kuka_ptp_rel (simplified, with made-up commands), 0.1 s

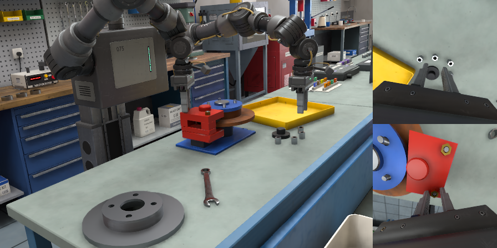R joints 126 -3 -112 119 -52 21 5, 376 1 146, 0 0 -100, 45 -89 0, 26. L joints 107 11 -132 48 -71 38 -44, 683 268 112, 0 0 -100, 14 -99 0, 34. Torso joints 710. Base. Camera 1211 -940 459, -64 71 -29, 76 65 -7

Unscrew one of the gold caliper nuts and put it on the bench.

R: PTP_REL {A1 -0.15, A2 0.08, A3 0.18, A4 0.08, A5 -0.20, A6 -0.14, A7 12.14}
L: PTP_REL {A1 0.03, A2 0.11, A3 0.12, A4 0.20, A5 0.00, A6 -0.15, A7 0.08}
